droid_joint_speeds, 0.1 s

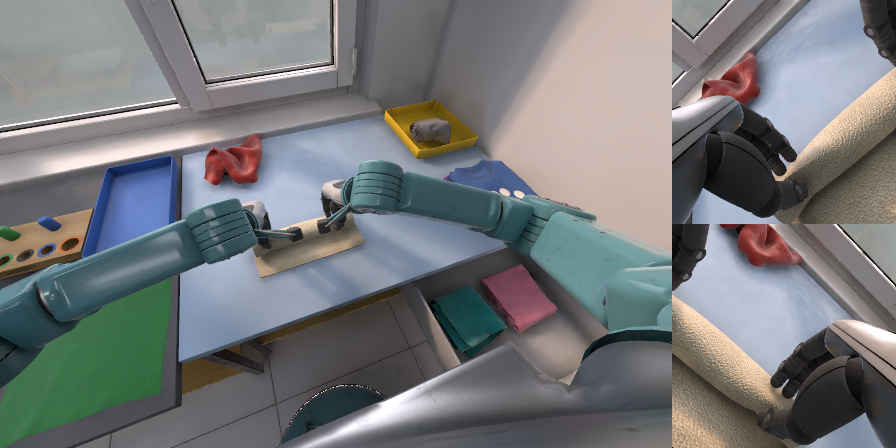R joints 58 39 -59 123 25 -87 64, 520 -136 753, 1 5 -100, 100 5 2, 23, tips 15 27 124, 21 66 125, 4 65 125. L joints 77 22 -82 112 27 -90 82, 520 20 754, 1 -5 -100, -100 5 -1, 19, tips 15 -32 124, 21 -68 125, 4 -64 125. Torso joints 163. Base. Head -20 54. Camera 202 -25 1204, 55 -20 -81, -34 -94 0

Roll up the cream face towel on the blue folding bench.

[0.31, -0.23, 0.12, -0.53, 0.55, -0.16, -0.30, 0.76, 0.000, 0.000, 0.000, 0.000, 0.000, 0.000, 0.000, 0.000, 0.000, 0.16, -0.13, 0.24, -0.53, 0.56, 0.06, -0.40, 0.79, -0.001, 0.023, 0.006, 0.000, 0.011, 0.000, 0.000, -0.010, 0.000, 0.001, 0.000, 0.000, 0.00, 0.00, 0.00]
